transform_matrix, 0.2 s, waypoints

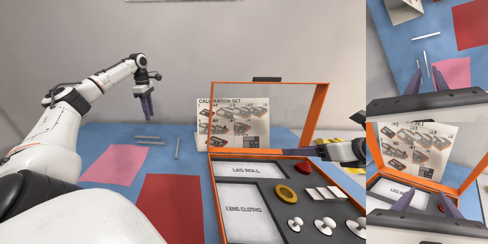R 697 3 164, 43 59 -68, 81 -58 0, 80. L 418 597 203, 3 -4 -100, -80 -60 0, 37. Base. Head 45 30. Camera 134 64 497, 61 61 -50, 71 -71 0
right matrix: 0.400 0.811 0.426 0.697 0.556 -0.584 0.591 0.003 0.729 0.000 -0.685 0.164; gripper: 0.080
left matrix: 0.603 -0.797 0.034 0.418 -0.796 -0.604 -0.043 0.597 0.054 -0.001 -0.999 0.203; gripper: 0.037
base: 0.000 0.000 0.000
head: 0.784 0.523

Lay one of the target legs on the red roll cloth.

right matrix: 0.399 0.810 0.429 0.697 0.555 -0.586 0.590 0.002 0.730 0.002 -0.684 0.165
left matrix: 0.602 -0.798 0.033 0.419 -0.797 -0.603 -0.042 0.597 0.053 -0.001 -0.999 0.203
base: 0.000 0.000 0.047
